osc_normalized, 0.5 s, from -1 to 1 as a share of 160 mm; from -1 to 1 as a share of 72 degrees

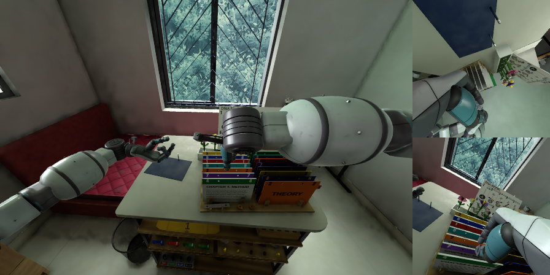R 629 -82 215, 6 3 -100, 96 -28 6, 0, tips 22 45 153, 24 72 155, 8 54 93. L 778 176 207, 5 -82 58, 21 57 79, 6, tips 21 -39 153, 23 -78 155, 9 -54 93. Base. Head 0 32. Camera 242 0 573, 85 0 -53, 0 -100 0

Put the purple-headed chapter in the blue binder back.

[0.029, -0.045, -0.007, -0.025, -0.018, -0.020, 1.00, 0.000, 0.000, 0.000, 0.000, 0.000, 0.000, 0.000, 0.000, 0.000, 0.000, 0.000, 0.000, 0.000, 0.000, 0.000, 0.89, 0.000, 0.000, 0.000, 0.000, 0.000, 0.000, 0.000, 0.000, 0.000, 0.000, 0.000, 0.000, 0.000, 0.000]
